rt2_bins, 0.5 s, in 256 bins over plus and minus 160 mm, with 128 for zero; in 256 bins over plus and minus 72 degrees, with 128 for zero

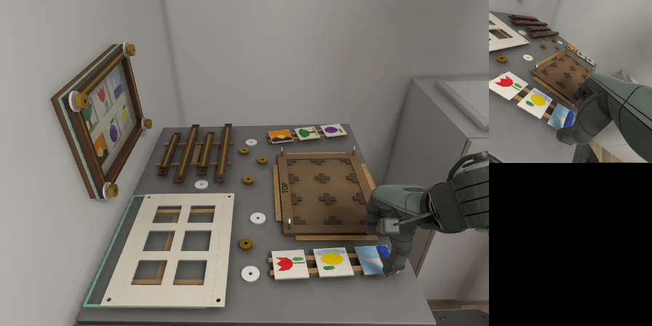R 422 -31 831, 7 -2 -100, 3 -100 2, 44, tips 20 13 149, 20 99 150, 8 52 90, -13 48 80. Base. Camera 644 369 1306, 1 -81 -58, -100 1 -4

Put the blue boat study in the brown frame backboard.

0 127 128 107 127 128 127 157 128 128 128 128 128 128 128 128 128 128 128 128 128 128 128
